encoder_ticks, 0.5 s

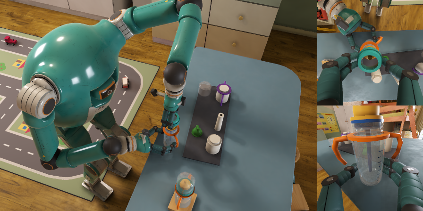R joints 21 12 -16 130 38 -49 66, 454 6 838, 63 74 -22, 76 -65 1, 51, tips 0 -34 145, 12 34 147, -12 34 147. L joints 144 45 -100 97 -59 77 172, 460 11 977, -1 2 -100, -14 99 2, 49, tips 0 33 145, 12 -33 146, -12 -33 146. Torso joints 392. Base. Camera 784 -602 1893, -34 54 -77, 84 54 0
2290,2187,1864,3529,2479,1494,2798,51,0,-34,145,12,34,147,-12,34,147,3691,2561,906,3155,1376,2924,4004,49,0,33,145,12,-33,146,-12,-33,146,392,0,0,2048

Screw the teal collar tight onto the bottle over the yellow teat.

2290,2188,1864,3528,2480,1496,2798,36,0,-6,137,12,12,141,-12,12,142,3687,2562,904,3160,1371,2918,4007,34,0,6,136,12,-11,141,-12,-11,141,392,0,0,2048
